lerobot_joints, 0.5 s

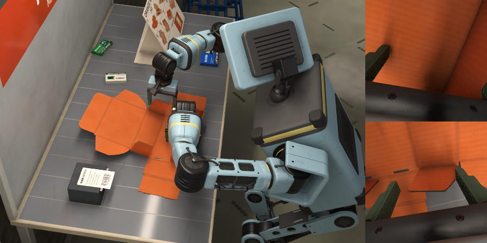R joints 136 26 -93 84 98 -92 -30, 584 -124 871, 2 -1 -100, 100 -3 2, 88. L joints 134 22 -97 106 96 -73 -7, 473 9 815, 2 -19 -98, -100 0 -2, 109. Torso joints 269. Base. Camera 337 1303 2213, 8 -71 -70, -98 -17 6
{"right_j1.pos": 136.0, "right_j2.pos": 25.5, "right_j3.pos": -93.3, "right_j4.pos": 83.8, "right_j5.pos": 98.1, "right_j6.pos": -91.9, "right_j7.pos": -30.0, "right_grip.pos": 80, "left_j1.pos": 133.7, "left_j2.pos": 21.8, "left_j3.pos": -97.1, "left_j4.pos": 105.8, "left_j5.pos": 96.4, "left_j6.pos": -73.0, "left_j7.pos": -6.8, "left_grip.pos": 99, "t1.pos": 269.2, "forward.pos": 0.0, "left.pos": 0.0, "turn_left.pos": 0.0}

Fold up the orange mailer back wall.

{"right_j1.pos": 139.8, "right_j2.pos": 30.5, "right_j3.pos": -93.0, "right_j4.pos": 98.8, "right_j5.pos": 102.6, "right_j6.pos": -92.6, "right_j7.pos": -20.2, "right_grip.pos": 79, "left_j1.pos": 132.3, "left_j2.pos": 21.3, "left_j3.pos": -97.5, "left_j4.pos": 103.2, "left_j5.pos": 98.6, "left_j6.pos": -73.2, "left_j7.pos": -9.3, "left_grip.pos": 100, "t1.pos": 265.2, "forward.pos": -0.1, "left.pos": 0.0, "turn_left.pos": 0.0}
